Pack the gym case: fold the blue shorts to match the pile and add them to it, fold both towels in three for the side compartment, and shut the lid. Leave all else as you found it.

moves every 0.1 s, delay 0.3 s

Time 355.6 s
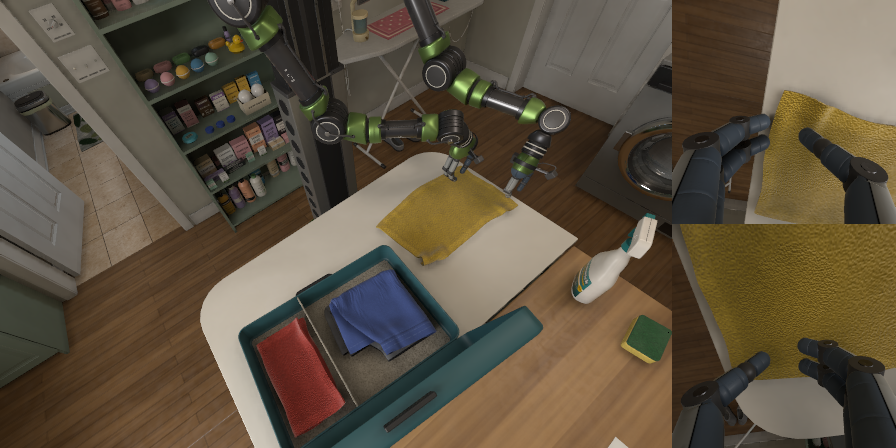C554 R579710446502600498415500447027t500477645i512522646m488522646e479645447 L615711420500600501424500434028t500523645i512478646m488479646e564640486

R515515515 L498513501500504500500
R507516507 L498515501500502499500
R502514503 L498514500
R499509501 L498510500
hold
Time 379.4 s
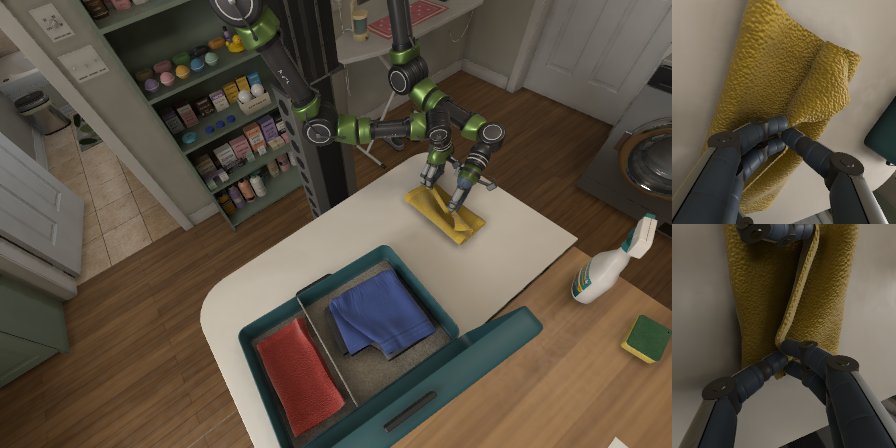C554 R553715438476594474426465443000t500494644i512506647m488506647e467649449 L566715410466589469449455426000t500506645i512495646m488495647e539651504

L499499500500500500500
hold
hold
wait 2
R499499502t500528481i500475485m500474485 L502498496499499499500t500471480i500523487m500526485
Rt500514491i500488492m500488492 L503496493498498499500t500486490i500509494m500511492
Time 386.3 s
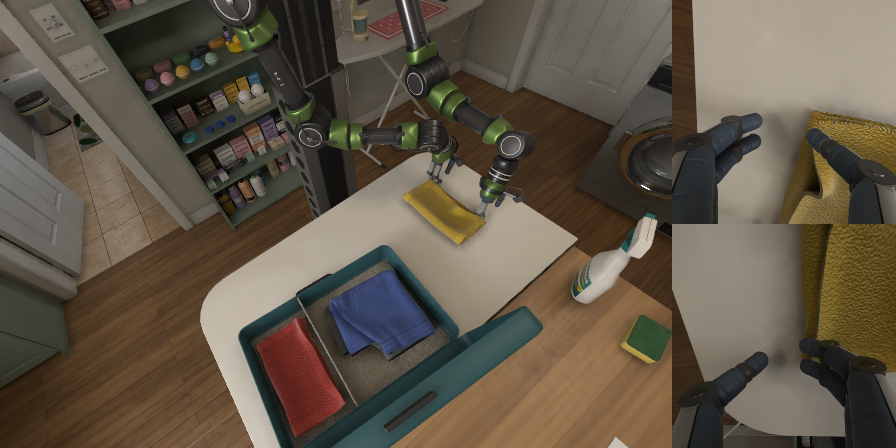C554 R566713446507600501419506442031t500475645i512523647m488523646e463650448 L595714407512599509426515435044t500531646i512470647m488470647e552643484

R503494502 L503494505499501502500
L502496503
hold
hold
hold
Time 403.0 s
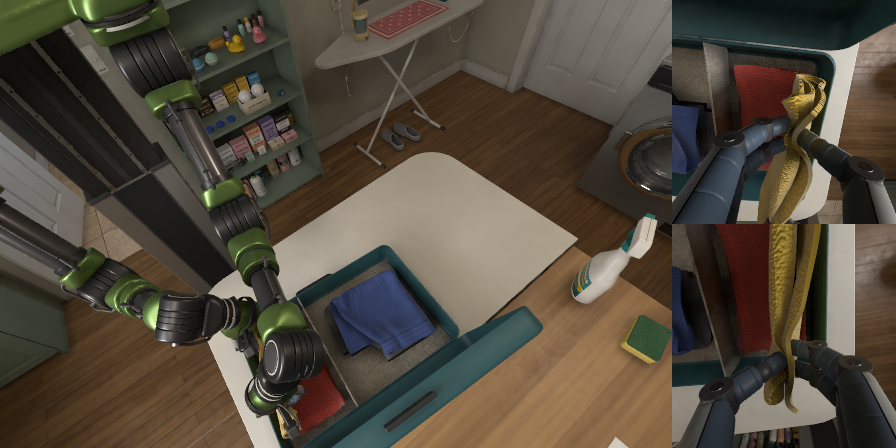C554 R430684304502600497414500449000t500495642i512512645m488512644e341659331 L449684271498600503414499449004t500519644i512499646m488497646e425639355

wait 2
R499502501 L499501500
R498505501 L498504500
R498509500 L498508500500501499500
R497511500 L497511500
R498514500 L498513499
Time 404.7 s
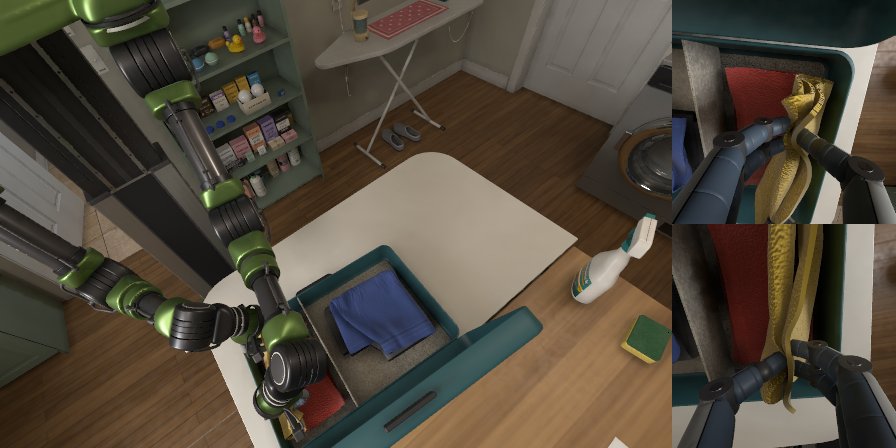C554 R431697304503600498414502450000t500495642i512512645m488512644e338661333 L450696272500600504414503450004t500519644i512499646m488497646e425639355

R511511508502500497500 L510511507501500498500
R510511508 L510511507501500497500
R509511508502500498500 L510512507
R509512508501500498500 L510512508501500498500
R510512508501500497500 L510511507501500498500
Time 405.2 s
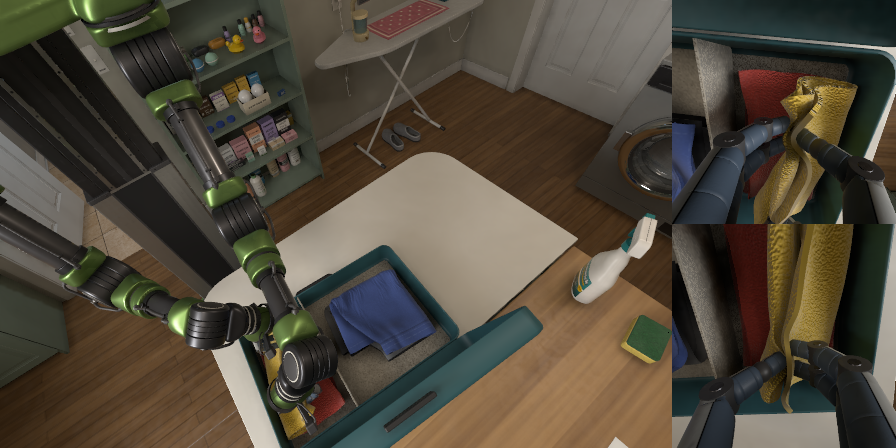C554 R437702307507600500414506450000t500494642i512512645m488512644e339660333 L456702275503600506414506450004t500519644i512499646m488497646e426639356

R509511508 L508510507501500498500
R508509507501500498500 L507508506501500498500
R506506506 L505506505
R504504504501500499500 L504504503501500499500
R502502503 L502502502
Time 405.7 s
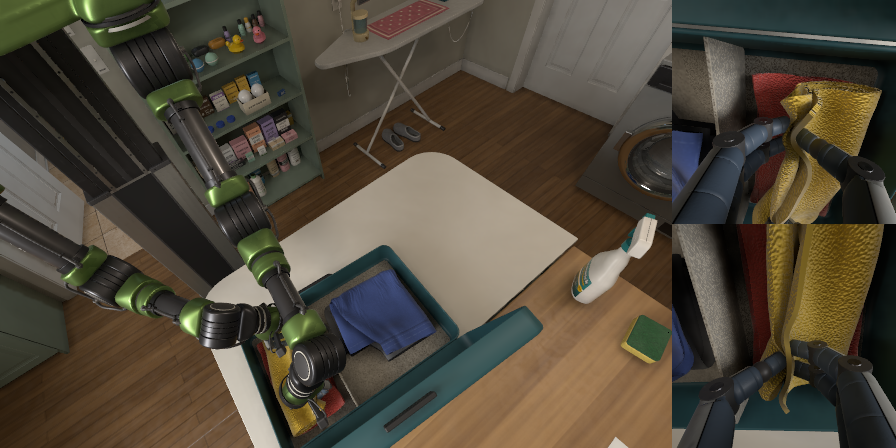C554 R441707310509600501414509450000t500494642i512512645m488512644e341660334 L461707278506600508414509450004t500519644i512498646m488497646e428638356

hold
hold
hold
hold
hold
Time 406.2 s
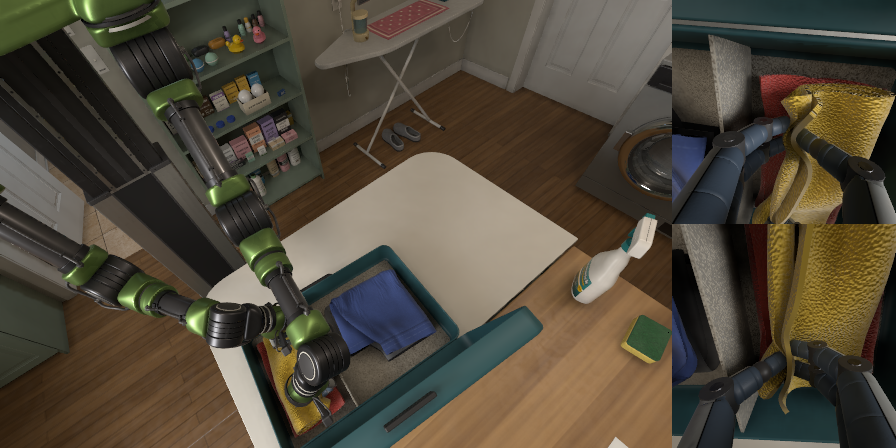C554 R443709311510599502414510450000t500494642i512512645m488512644e342659334 L462709279507599509414511450004t500519644i512498646m488497646e429637356

Rt500519489i500483493m500484493 Lt500474487i500517489m500518489
Rt500500498i500498498m500498498 Lt500490496i500498497m500498497
Rt500481503i500513502m500512502 Lt500506501i500479500m500480500
Rt500477503i500516501m500516502 Lt500511502i500475501m500476501
Rt500475503i500518501m500518502 Lt500513502i500476500m500477500
Rt500487502i500510501m500510501 Li500486500m500487500
Rt500496500i500503500m500504500 Lt500503500i500495500m500496500
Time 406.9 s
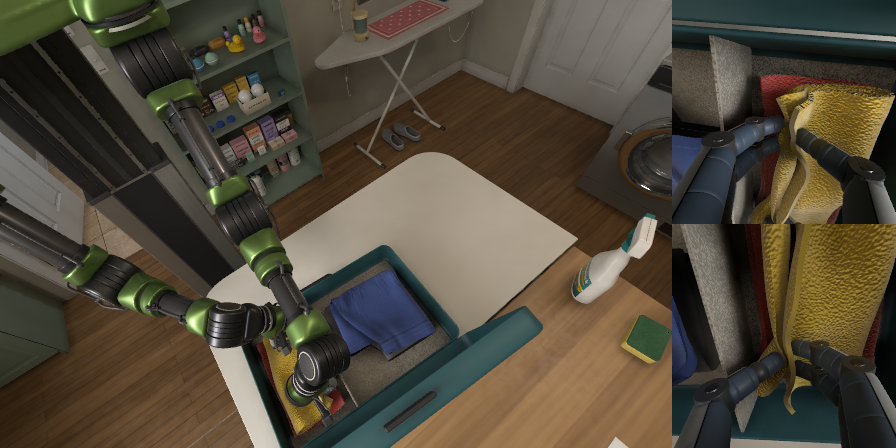C554 R443709312510599502414510450021t500482644i512520646m488519646e341659334 L462709279507599509414511450022t500522644i512483646m488483646e429637356

Li500501500
Rt500505499i500497500m500496500 Lt500499500
Rt500509498i500493499m500493499 Lm500501500
Rt500512497i500491498m500490498 Lm500501500
Rt500509498
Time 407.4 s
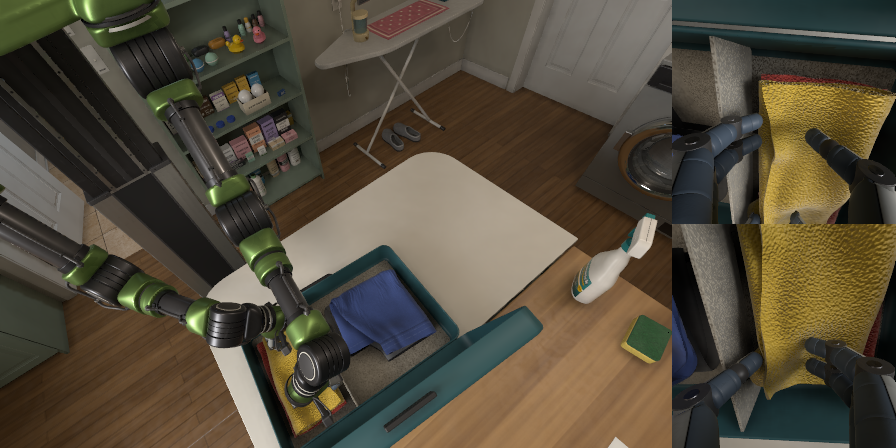C554 R443709312510599502414510450039t500471645i512528646m488527646e341659334 L462709279507599509414511450041t500530645i512472646m488471647e429637356

Rt500504500i500496500m500496500
Rt500500501i500499501
Rt500498501
hold
Rt500498501
Ri500501500m500501500
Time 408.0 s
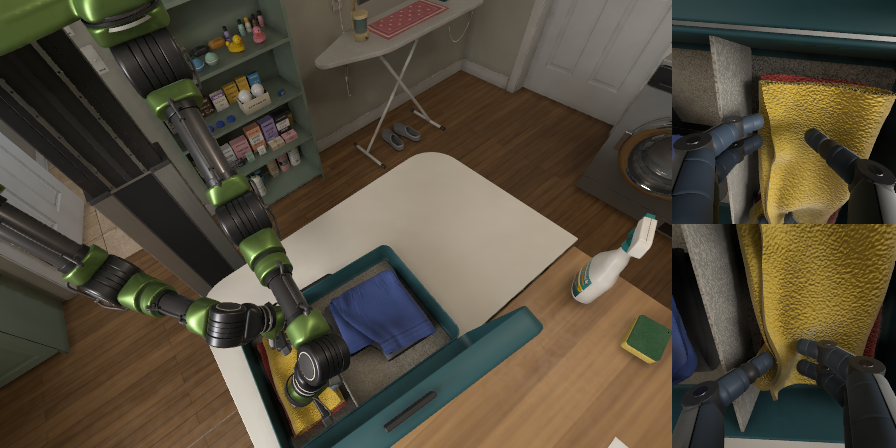C554 R443709312510599502414510450024t500479644i512520646m488519646e341659334 L462709279507599509414511450041t500529645i512472646m488472646e429637356

hold
Rt500499501i500501501m500501501
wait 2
R500498501 L499497502
R501495501500499499500 L500495502
R502491503 L502491503499499500500
R503487504 L504488504
R505484505t500499500i500501500m500502500 L505484506
R507481505t500494500i500507500m500507500 L506481506
R507480505 L506480505
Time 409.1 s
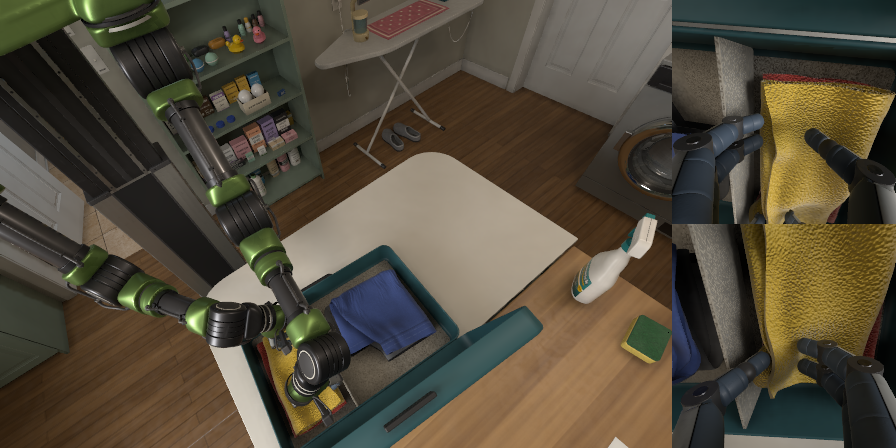C554 R444707312511599502414511449027t500477645i512521647m488521647e342659334 L463707279507599508414510449041t500529645i512472646m488472646e429638357

R506480505t500495500m500506500 L506479505
R504479504 L505479505499500499500
R501479502 L505479505498499499500
R498480501499501499500 L504480505497499500500
R496480500 L504480505496499500500
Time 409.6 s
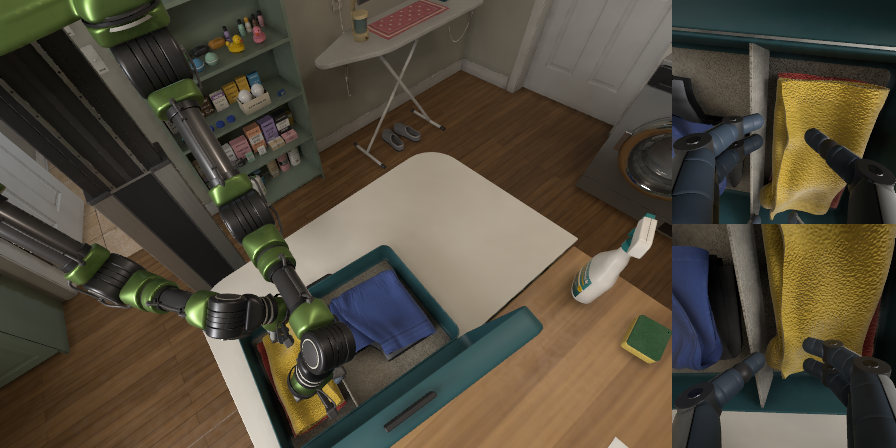C554 R447700314511599502414511449039t500472645i512528647m488527647e345658334 L466699281507599508414510449041t500529645i512472646m488472646e429639359

R495480499499501499500 L504480504495499500500
R494480498499501499500 L504480504495499500500
R492480497499501499500 L504480504496499501500
R490481497499501499500 L504480504496499501500
R488480495499501499500 L503480504496499500500
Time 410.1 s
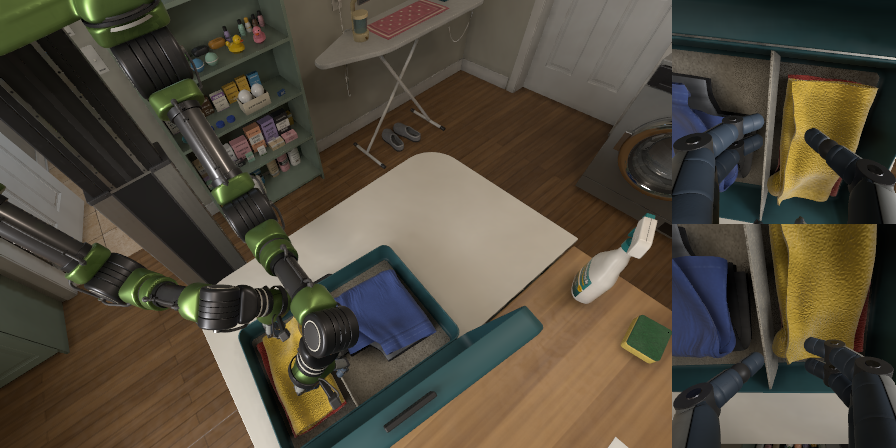C554 R446691314512599501414511450040t500471645i512528647m488528647e345658334 L469691283508600502415507447041t500529645i512472646m488472646e430642362

R486480495499501499500 L502480504495499500500
R485481494499501499500 L502481503496499500500
R485483494 L502483503496500500500
R486487494499500499500 L501486502497500500500
R489490495 L501490502
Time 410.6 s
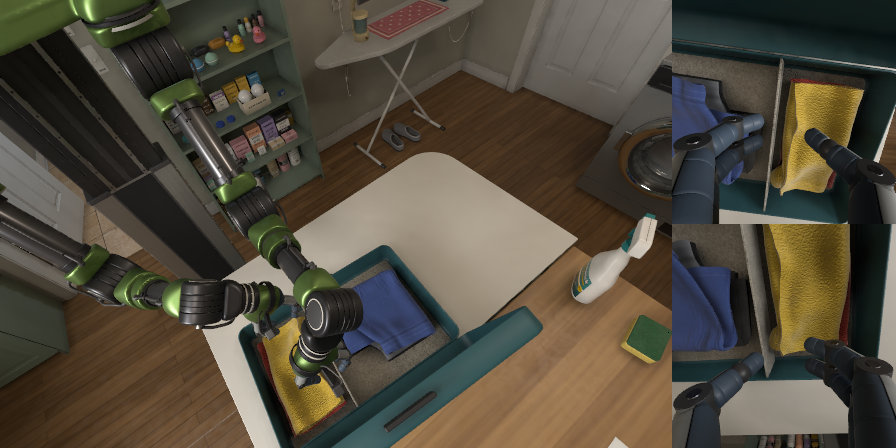C554 R441681312514599499413512451040t500471645i512528647m488528647e343659334 L471681284507600495416503446041t500529645i512472646m488472646e431643365

R492494497499500500500 L500493501499500500500
L499496500499500500500
hold
hold
hold
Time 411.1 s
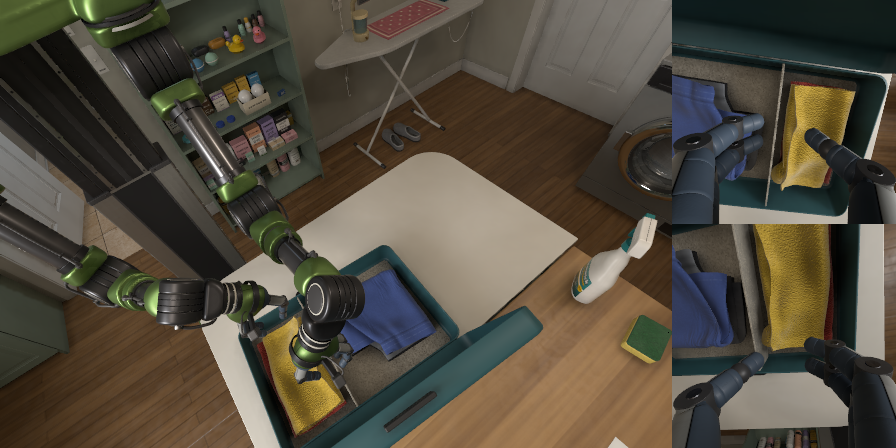C554 R437677310515599498413512451040t500471645i512528647m488528647e341660333 L472677285506599492416501446041t500529645i512472646m488472646e431644365

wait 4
R496498500500502499500t500494500i500506500m500506500 L499496501499498500500t500507500i500493500m500493500
R493497499501503498500t500486500i500514500m500514500 L499492502499496500500t500515500i500485500m500485500
R487495498502505497500t500478500i500522500m500522500 L500487504498494500500t500522500i500477500m500477500
R483494496502506497500t500474500i500525500m500525500 L500483505497492499500t500526500i500473500m500473500
R478493495502508497500t500481500 L501479506496490499500t500520500
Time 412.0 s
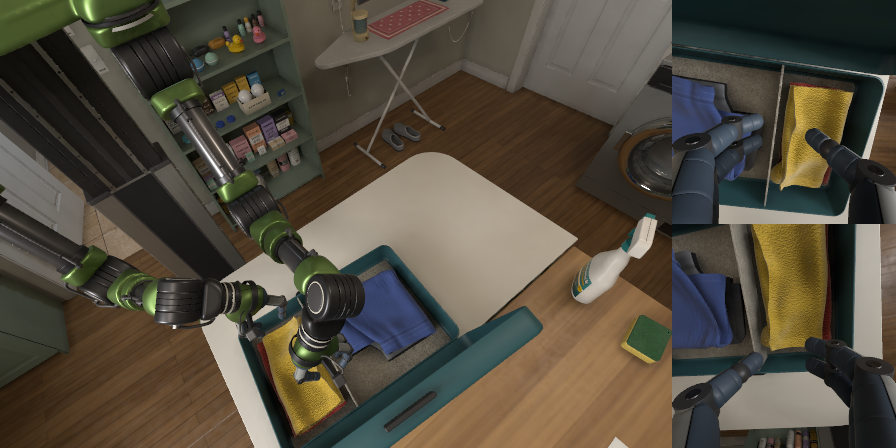C554 R437677309515599498413513453049t500466645i512533647m488533647e340660334 L472676285506599491417500444051t500535645i512467646m488467647e431644366

R476493495503510496500 L502477507496489499500i500488500
R475493495503511495500 L503475507495488500500
R476494495503511495500 L503475506495487500500
R476494496503510496500m500501500 L503476505495487499500
R477495496503510496500 L504476505496487499500
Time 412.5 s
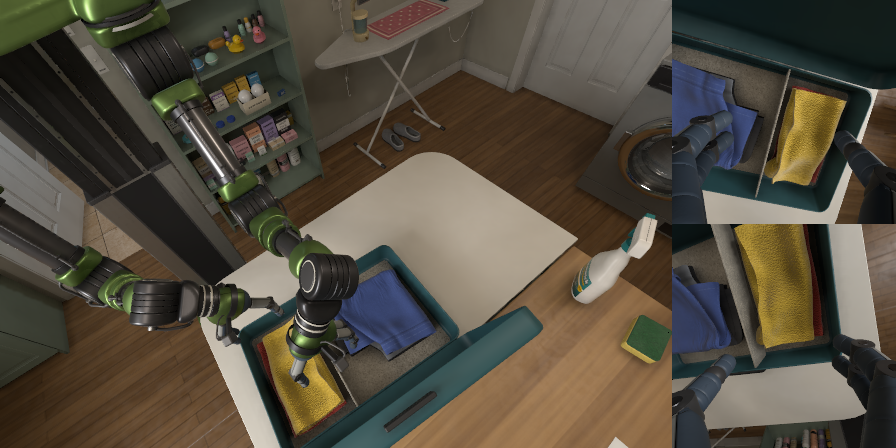C554 R427674307522598499408520467099t500441646i512557647m488557647e331664336 L473667287509599486428496431104t500561646i512440647m488440647e430646369

R477496496503510495500 L504476505496488499500
R477497496503511495500 L504476505495488500500
R477498496505510497500 L504477505495488500500
R478499496507509498500 L505478505495488500500
R480500496509508499500 L505478504495488500500
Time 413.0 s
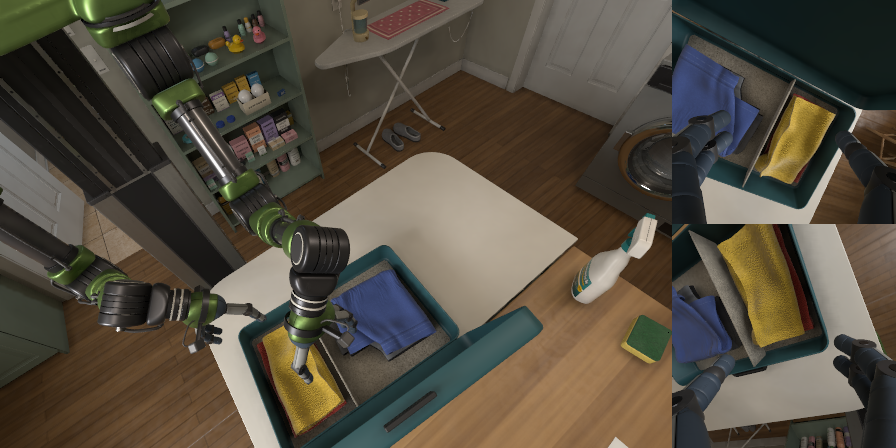C554 R418672306528596500406528481100t500441646i512557647m488558647e320667340 L475657289513597481441492420104t500561646i512440647m488440647e430648370

R480501497510508499500 L506479504495489501500
R480501497511508499500 L506479503495489501500
R480502498511507500500 L507479503496489501500
R480502498511507500500 L506478502496489501500
R480502497511507500500 L507478501495489501500
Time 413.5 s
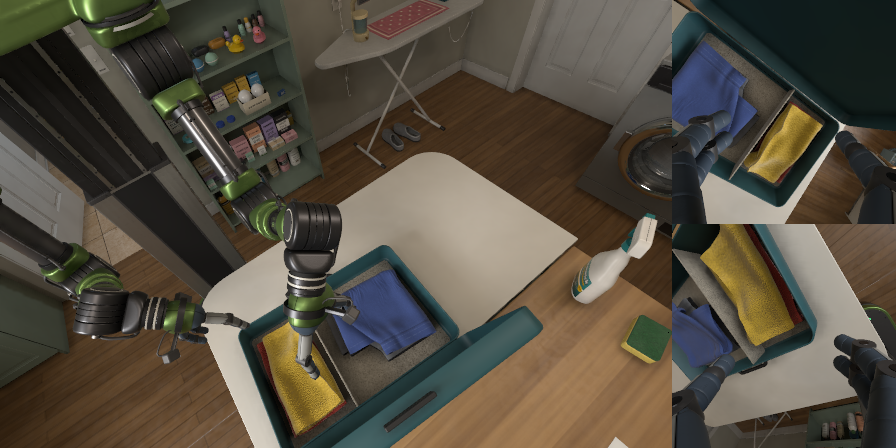C554 R409673304531595508405532498100t500441646i512557647m488558647e313668342 L478648290515596476456485411104t500561646i512440647m488440647e431648371

R481502497511508499500 L507479500495489501500
R481503498511508499500 L508480500495488501500
R481504498511508499500 L508480500495488501500
R481503498511507500500 L509480500495489501500
R482503498511507500500 L509481499495489501500
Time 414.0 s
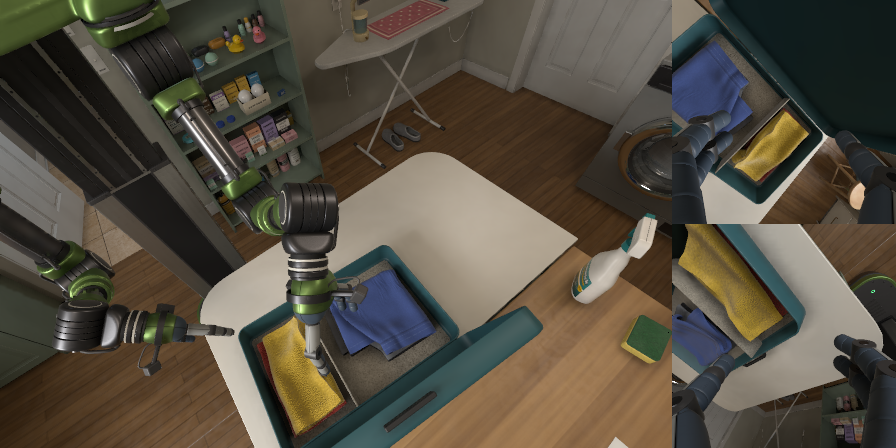C554 R401674303534592521406532514100t500441646i512557647m488558647e308668345 L481639290518595473472478406104t500561646i512440647m488440647e433646370

R482504498511507500500 L510481499495489501500
R482504498511508499500 L510481499495489501500
R481504498511508499500 L510481499495489501500
R482504499509509498500 L510482498495489502500
R482505499507510497500 L511482497495488503500
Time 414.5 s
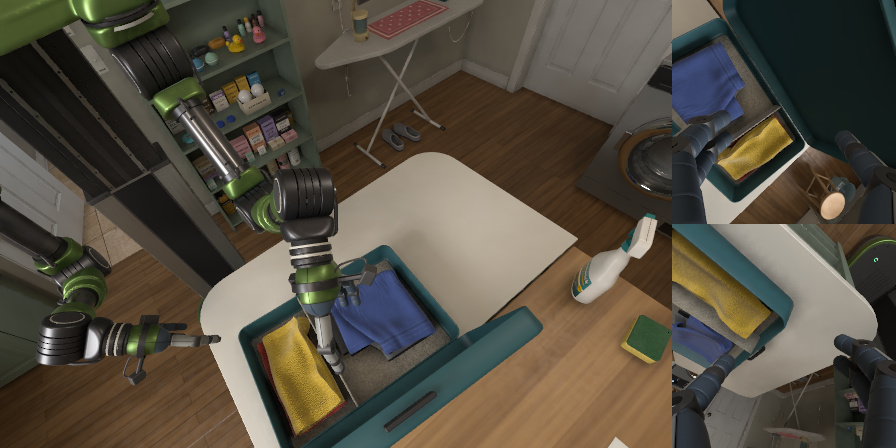C554 R393676303538587532409529530100t500441646i512557647m488558647e304668349 L486631289521593469489471405104t500561646i512440647m488440647e435644369

R482506499505510496500 L513483495495488504500
R481506499504511496500 L515483493494489504500
R481507499504511495500 L516484492494489504500
R482507499504511495500 L518483490494489504500
R483508500504511495500 L519484488494489505500
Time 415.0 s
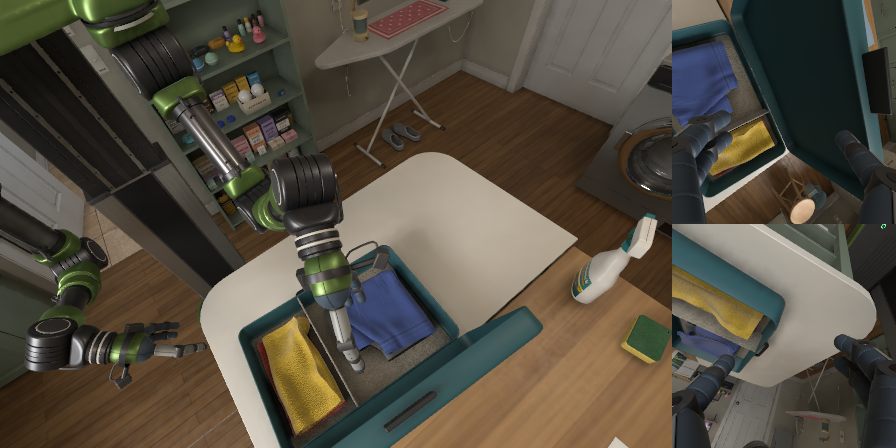C554 R385678302549580535417530548100t500441646i512557647m488558647e298668357 L493622286522591465509463408104t500561646i512440647m488440647e438641367

R483508500504511496500 L520484486494489505500
R483509500504511496500 L520485485494489504500
R483510499504511496500 L521485485494489504500
R484510500504510496500 L520486485495489504500
R486509500503509496500 L518488487496490503500
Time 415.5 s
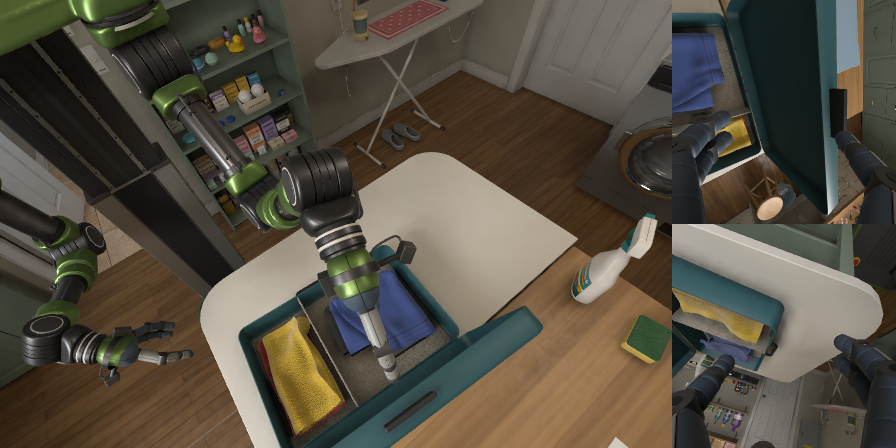C554 R378681301559575531428532561100t500441646i512557647m488558647e293665369 L501616281521590461526457414104t500561646i512440647m488440647e442634363

R490506500502507497500 L514490489496493502500
R493503500501504498500 L510492493497495501500
L505495496498497501500
R498500501
hold
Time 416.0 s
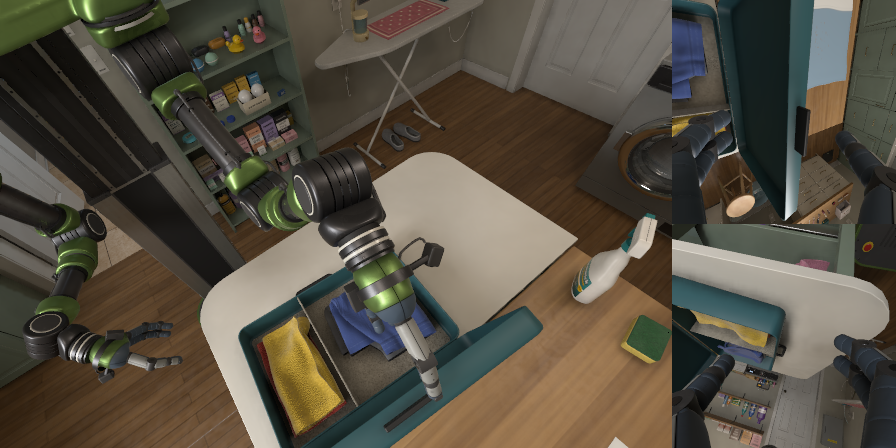C554 R373685301566570526438532571100t500441646i512557647m488558647e292663378 L508612275521589459539453421104t500561646i512440647m488440647e445628359

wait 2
L498499500t500492500i500508500m500508500
L497499497501500500500t500488500i500512500m500512500
L495498494502500501500t500488500i500512500m500512500
L494497492503501501500t500488500i500512500m500512500
L493497490503501501500t500488500i500512500m500512500
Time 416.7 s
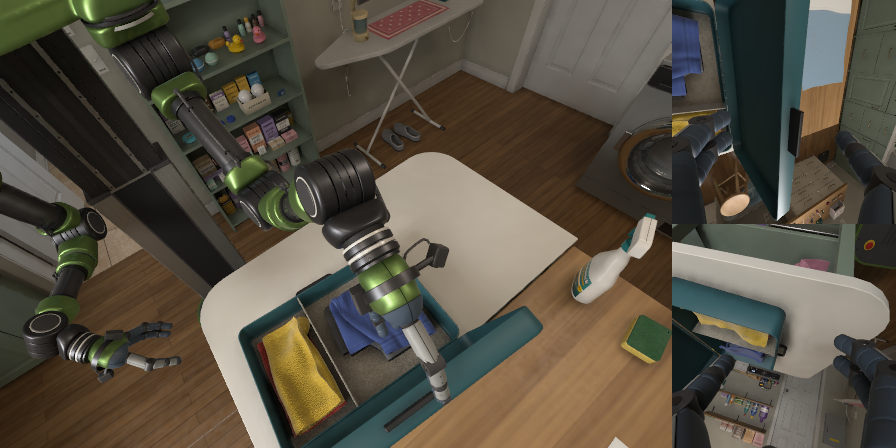C554 R373685301567570526438532571100t500441646i512557647m488558647e292662379 L509611274522588458541453422098t500558646i512443647m488443647e445627358

L492497488504501501500t500488500i500512500m500512500
L492497488504500502500t500488500i500512500m500512500
L492497488504500502500t500488500i500512500m500512500
L493498489504501502500t500488500i500512500m500512500
L493498489504501501500t500488500i500512500m500512500
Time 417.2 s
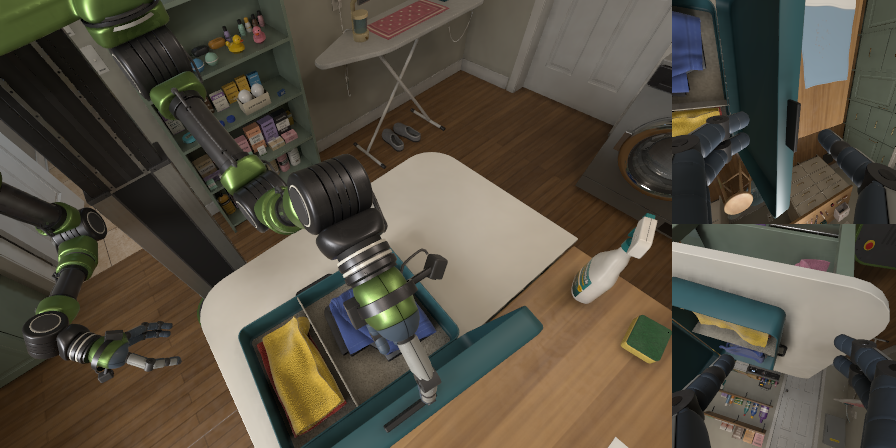C554 R373685301567570526438532571100t500441646i512557647m488558647e292662378 L506610270520591463541458419062t500540646i512461647m488461647e445623354

L494498490504501501500t500489500i500512500m500512500
L495498490504500501500t500491498i500506499m500507499
L496498491504500502500t500497500i500503500m500503500
L496498492504501502500t500494498i500505499m500505499
L496499493504501502500t500485494i500512496m500512496
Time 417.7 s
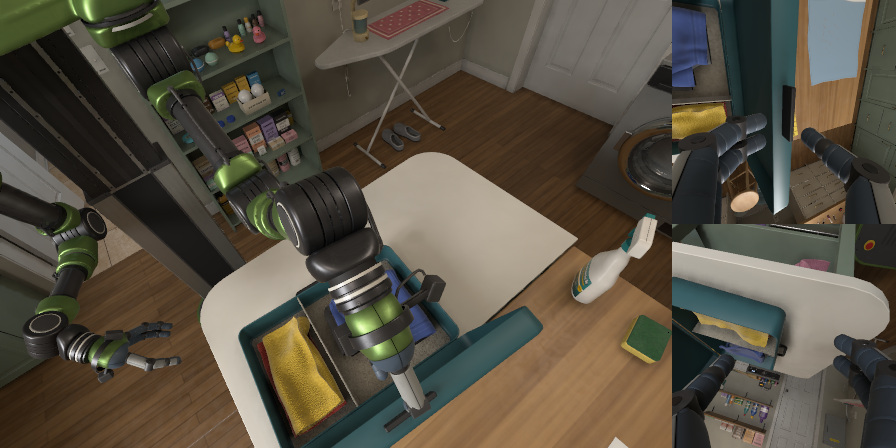C554 R373685301567570526438532571100t500441646i512557647m488558647e292662379 L504610264517593468541464416028t500523646i512478647m488478647e444617350

L497499493503501501500t500497499i500502499m500502499
L498499494503500501500t500492498i500507498m500507498
L499498495504501501500t500509504i500495503m500495503
L500498495504501502500t500507503i500496502m500496502
L501500496504500502500
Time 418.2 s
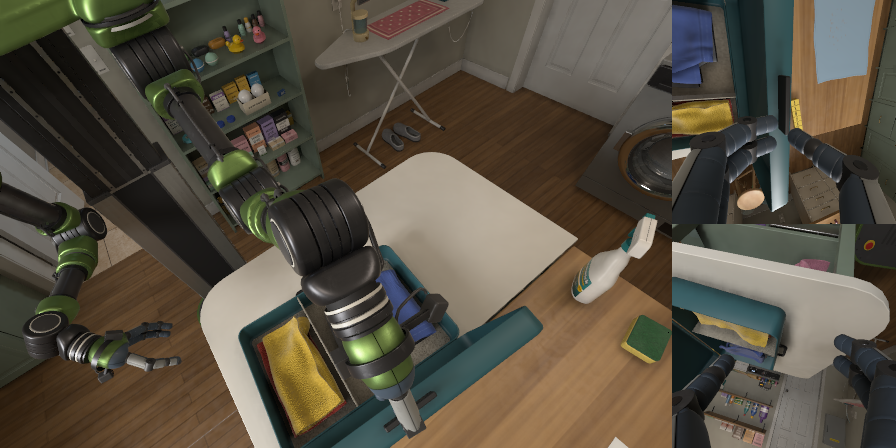C554 R373685301567570526438532571100t500441646i512557647m488558647e292662379 L502610261514595474541470414009t500512642i512486644m488486644e444612346

L502501496504500503500
L502504497505500503500
L502505497505500503500m500499500
L501507497505500503500
L501508497505500503500
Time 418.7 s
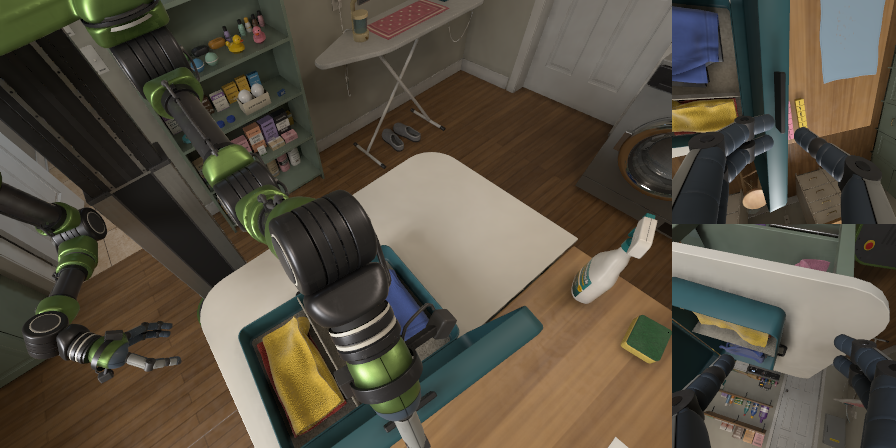C554 R373685301567570526438532571100t500441646i512557647m488558647e292662379 L503610258511597480541477412020t500519645i512482646m488482646e445604344

L501509498505500503500
L501509498505500502500
L501508499504500502500
L500506499503500502500
L500504500
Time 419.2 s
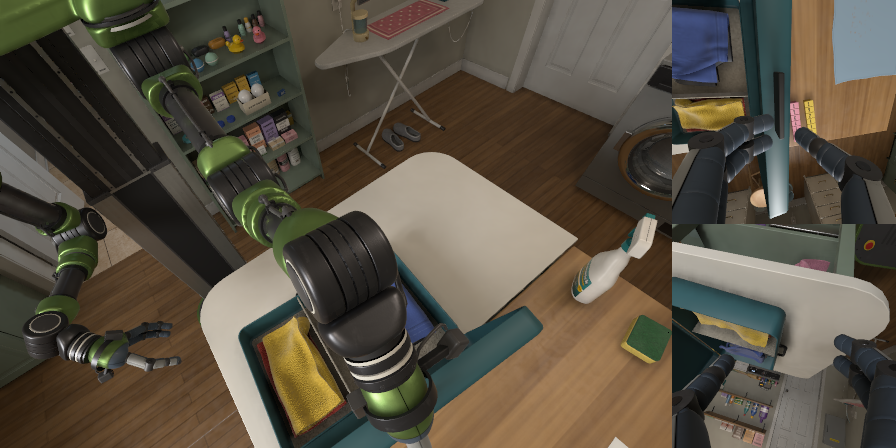C554 R373685301567570526438532571100t500441646i512557647m488558647e292662379 L504614257506599488542487410021t500519645i512481646m488482647e446598342

L499502501
hold
L499499501500500500500
L499499501
hold
